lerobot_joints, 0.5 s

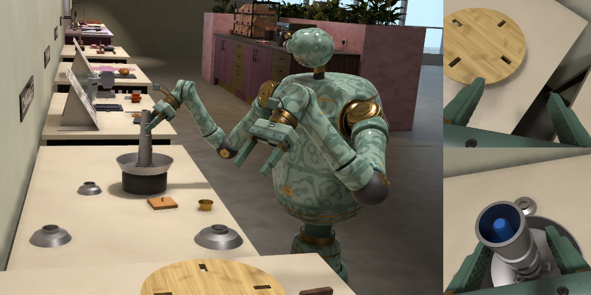R joints 20 34 35 120 82 -123 39, 464 -509 250, 74 -9 -67, -13 -99 -1, 68. L joints 58 47 -17 115 91 -134 86, 551 375 348, 69 15 -71, 21 -98 0, 78. Torso joints 344. Base. Camera 1249 1429 708, -49 -84 -24, -87 49 5
{"right_j1.pos": 19.8, "right_j2.pos": 33.8, "right_j3.pos": 35.1, "right_j4.pos": 120.1, "right_j5.pos": 82.4, "right_j6.pos": -122.7, "right_j7.pos": 39.2, "right_grip.pos": 62, "left_j1.pos": 58.3, "left_j2.pos": 47.5, "left_j3.pos": -16.9, "left_j4.pos": 114.8, "left_j5.pos": 90.8, "left_j6.pos": -134.3, "left_j7.pos": 86.4, "left_grip.pos": 71, "t1.pos": 344.1, "forward.pos": 0.0, "left.pos": 0.0, "turn_left.pos": 0.0}

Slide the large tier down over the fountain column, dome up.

{"right_j1.pos": 17.9, "right_j2.pos": 44.4, "right_j3.pos": 37.5, "right_j4.pos": 125.2, "right_j5.pos": 97.9, "right_j6.pos": -129.4, "right_j7.pos": 53.3, "right_grip.pos": 62, "left_j1.pos": 58.4, "left_j2.pos": 47.4, "left_j3.pos": -16.9, "left_j4.pos": 114.6, "left_j5.pos": 90.8, "left_j6.pos": -134.3, "left_j7.pos": 86.3, "left_grip.pos": 71, "t1.pos": 343.5, "forward.pos": 0.0, "left.pos": 0.0, "turn_left.pos": 0.0}
